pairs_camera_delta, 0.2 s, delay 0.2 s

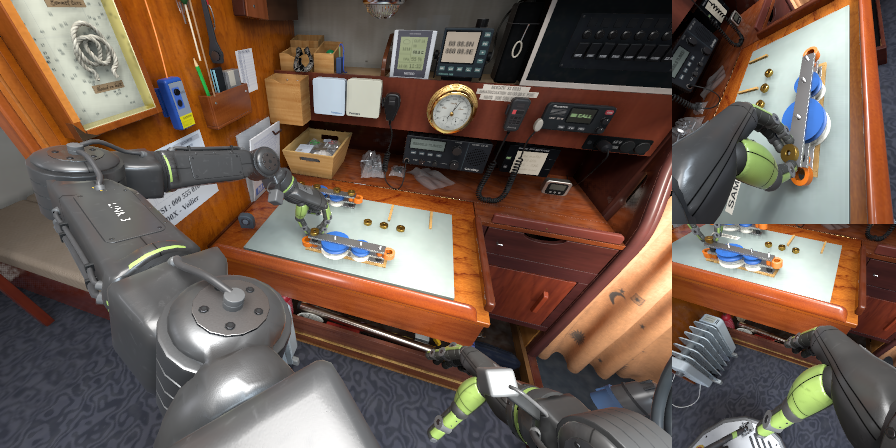R 155 260 419, -51 64 57, 29 -50 82, 96, tips 15 -12 123, 21 106 124, 4 106 125, -13 107 122, -28 104 102. L -59 14 714, 0 78 62, -96 17 -21, 17, tips 14 -31 124, 24 -64 125, 6 -62 125, -11 -42 56, -22 -41 51. Base. Head 59 38. Camera 528, 0 -78 -62

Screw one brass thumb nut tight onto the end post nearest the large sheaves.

R: position x=+0 y=+0 z=+0 rotation rx=-0.1 ry=-0.1 rz=+0.1 | L: position x=+1 y=+0 z=+0 rotation rx=+0.2 ry=+37.0 rz=+29.8 grip=-15 thumb thumb_x=+1 thumb_y=-10 thumb_z=-3 index index_x=-1 index_y=+7 index_z=-2 middle middle_x=+0 middle_y=+3 middle_z=-2 ring ring_x=+0 ring_y=-1 ring_z=-1 little little_x=+1 little_y=+1 little_z=+0 | base forward=+0 left=+0 turn_left=+0.0
